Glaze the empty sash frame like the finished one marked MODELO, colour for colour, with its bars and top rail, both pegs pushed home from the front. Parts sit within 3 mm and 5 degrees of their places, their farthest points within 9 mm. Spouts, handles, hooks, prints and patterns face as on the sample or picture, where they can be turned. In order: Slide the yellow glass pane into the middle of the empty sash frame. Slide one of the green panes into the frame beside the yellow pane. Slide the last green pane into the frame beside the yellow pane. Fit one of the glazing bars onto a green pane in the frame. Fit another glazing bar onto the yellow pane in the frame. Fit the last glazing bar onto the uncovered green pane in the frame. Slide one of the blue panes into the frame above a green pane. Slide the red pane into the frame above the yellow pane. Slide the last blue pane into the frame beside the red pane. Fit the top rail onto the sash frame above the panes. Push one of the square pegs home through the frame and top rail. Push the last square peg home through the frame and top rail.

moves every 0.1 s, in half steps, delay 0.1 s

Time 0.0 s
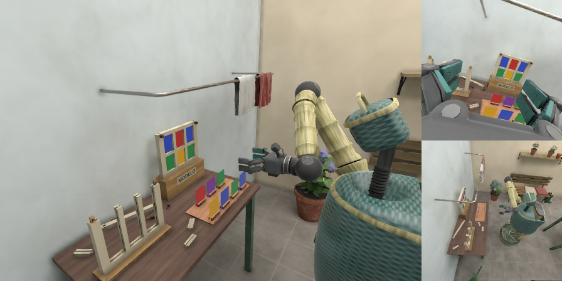C520 R532594449418507556557503582112e615543522

hold
R500498500
R500492500e500492500
R499482498e499482498
R499474498e499474498
R501470497e500468500
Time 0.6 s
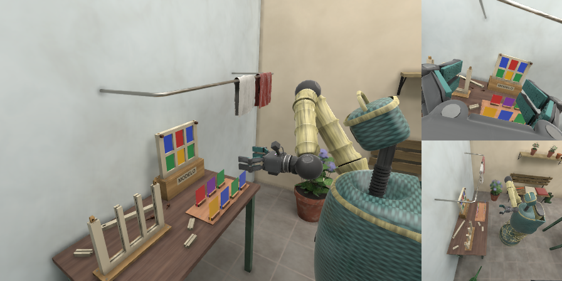C520 R532592449418507556557503582112e615541522

R500462500e500462500
R500454500e503458501
R500448500e507456503
R500452500e504458502
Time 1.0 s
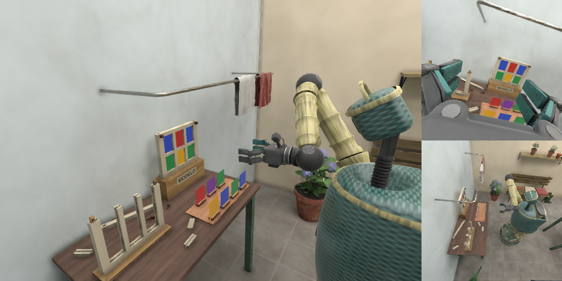C520 R532583449418507556556503582112e616533522

R500458500e500460500
R500462500e497460499
R500458500e500458500
R500456500e502458499
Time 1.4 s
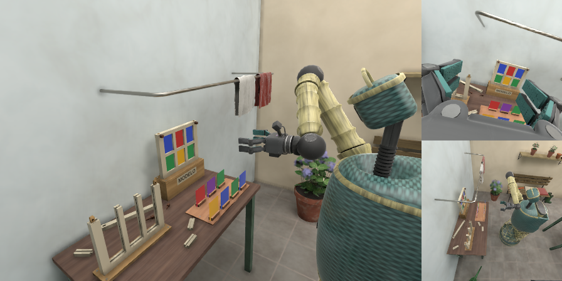C520 R532573449418507556556503582112e616524522

R500460500e500460500
R499460498e500460500
R499460498e500460500
R502462499e500460500
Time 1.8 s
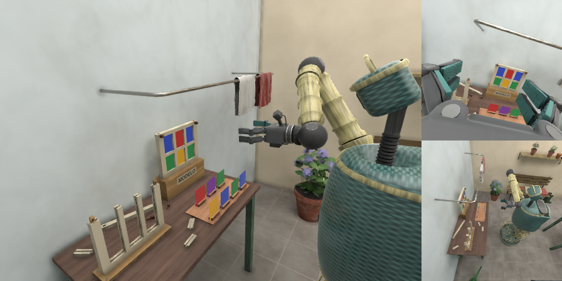C520 R532564449418507556556503583112e616515522

R502462499e497460499
R500458500e500460500
R497460499e500460500
R500462500e500460500
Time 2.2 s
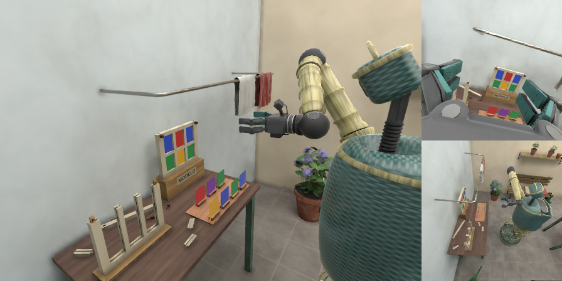C520 R532555449418507556556503582112e616506522

R502462499e497460499
R500460500e500460500
R499460498e500460500
R499460498e500460500
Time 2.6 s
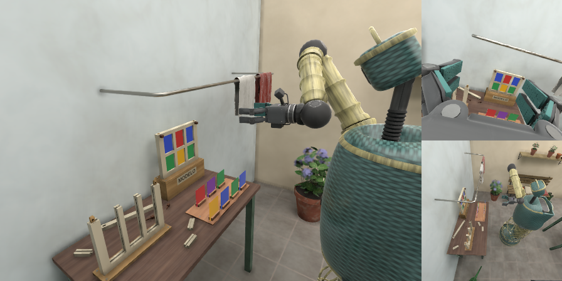C520 R532547449418507556556503582112e616497522

R500458500e500460500
R500458500e500458500
R500460500e499458498
R500460500e500458500
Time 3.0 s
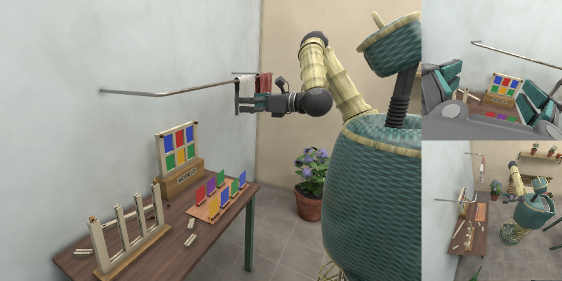C520 R532537449418507556556503582112e616488522

R499458498e500460500
R499460498e500460500
R500462500e500460500
R502460499e500460500
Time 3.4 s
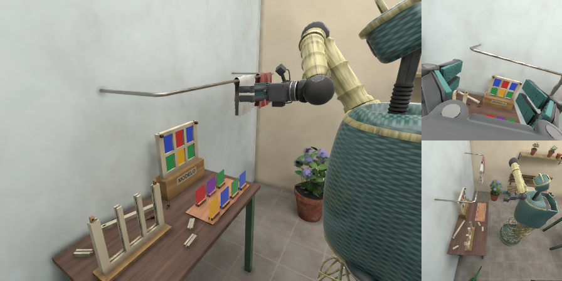C520 R532529449418507556556503582112e616479522

R502460499e498460501
R500466500e494460499
R499474498e492464498
R499480498e494474499
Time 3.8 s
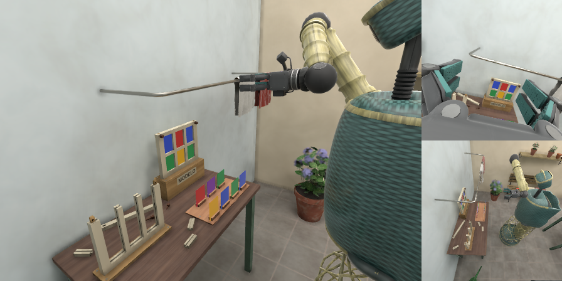C520 R532520449418507556556503582112e616470522

R499488498e500488500
Re502496499
hold
hold
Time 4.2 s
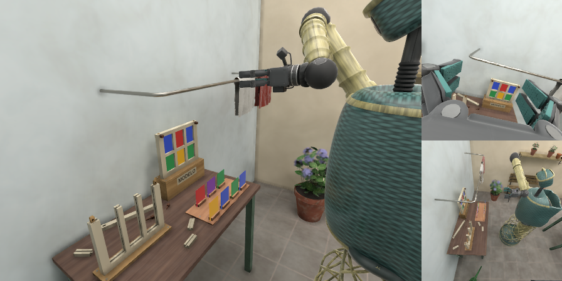C520 R532518449418507556556503582112e615467522

hold
B500500501
B500500506
B500500514
B500500523
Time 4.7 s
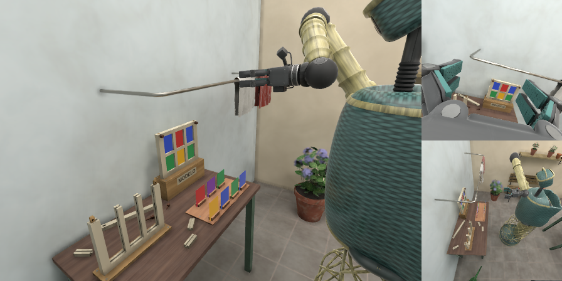C520 R531518448417507555555503583112e614467521

B500500531
B500500538
B499500545
B499500552
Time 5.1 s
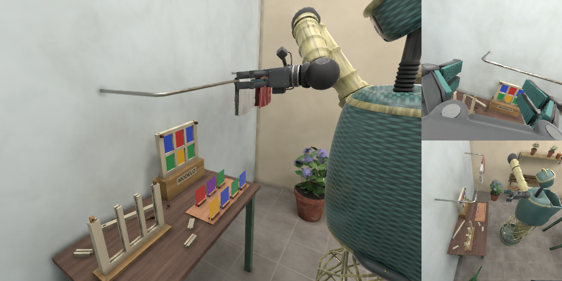C520 R527518436412507546547503588112e603467519

R499498496 B500500558
B500500564
B500500569
B500500573
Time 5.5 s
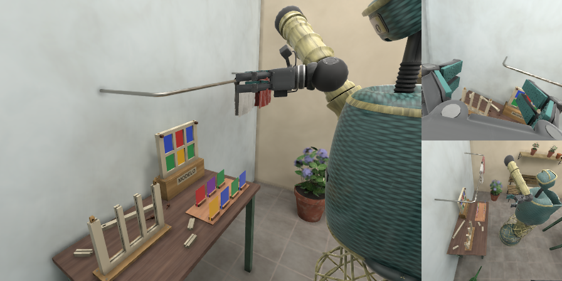C520 R521517414405507529530503595112e582467510

B499500576
B499500579
R501500497 B500500580
B500500581
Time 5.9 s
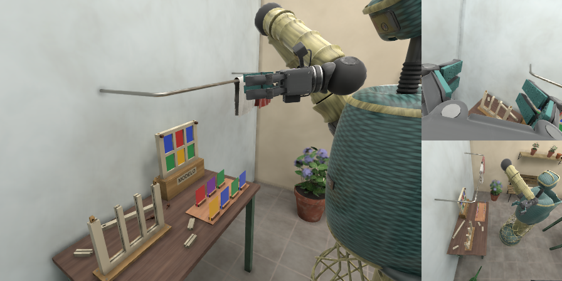C520 R521517385400507506506503600112e558467493

B499500581
B499500580
B500500578
B500500576
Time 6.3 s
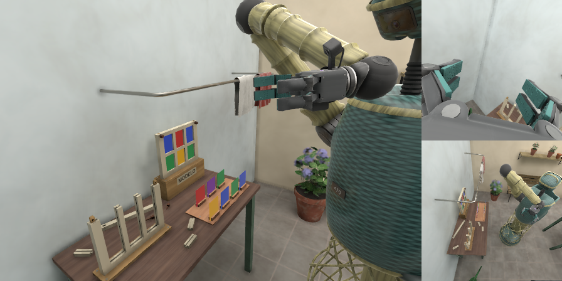C520 R528517356402507482482503598112e537467470

B499500573
B499500569
B500500564
B500500557
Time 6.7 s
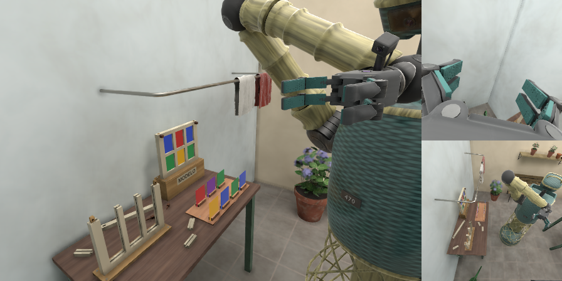C520 R539518332408507460461503592112e523467444

R498500501 B500500551
B500500545
B500500538
B500500530
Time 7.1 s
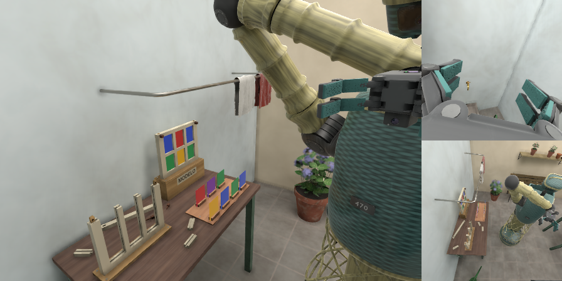C520 R550518318416507447447503585112e517467425

R501500502 B500500522
R499500503 B499500514
B500500506
R499498503 B505500495
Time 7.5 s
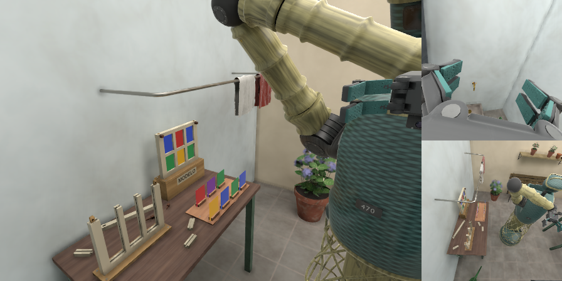C520 R555518313419507442442503581112e516467416

B513500481
B523499467
B532499454
R493502500 B540498445
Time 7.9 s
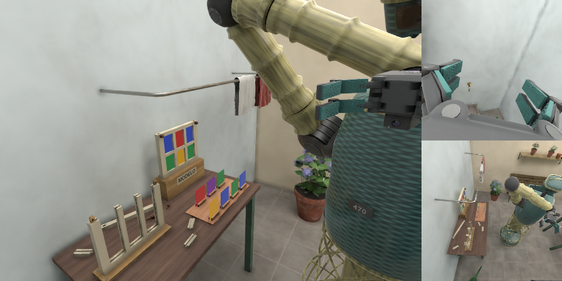C520 R543517316415507448448503585112e512467420

B546497435
B550497430
B552497429
R498500501 B552497429
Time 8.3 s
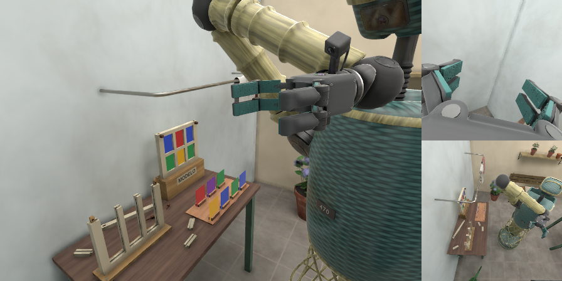C520 R505518330405507469469503595112e498467440

B549497432
B545497438
B539498447
B531498458
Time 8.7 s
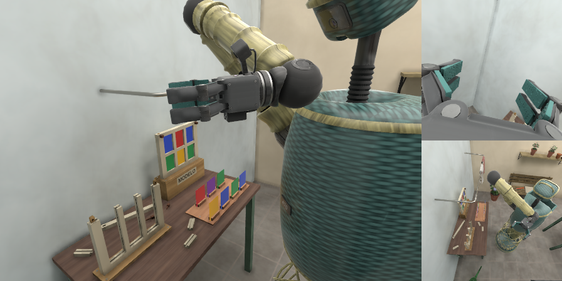C520 R480518347401507486486503599112e493467455

B522499470
B512499485
R507498495
hold
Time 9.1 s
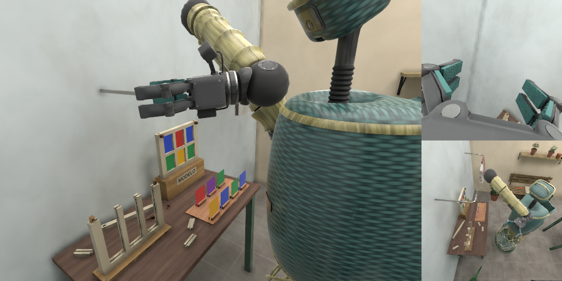C520 R469518355401507493493503600112e490467464

hold
hold
hold
R498490508503500498460e527484518 B500500500
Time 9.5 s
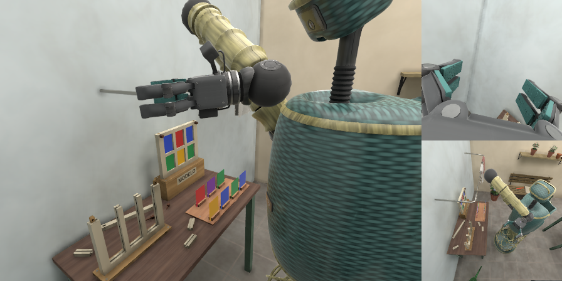C520 R469518355401507493493503600112e490467463

R496478519507500495460e554472543
R494460541513498491460e555486576
R488448560519498485460
R483440575522496482460
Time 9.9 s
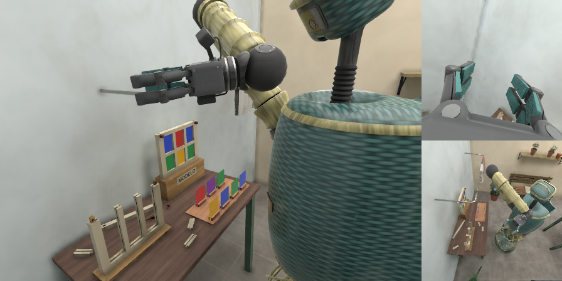C520 R468511360401513493493495600071e499463472

R486438582522494482464e540540628
R494436587522492482500e530556625
R498442589524492481500e533558615
R503450593522492482500e545554607
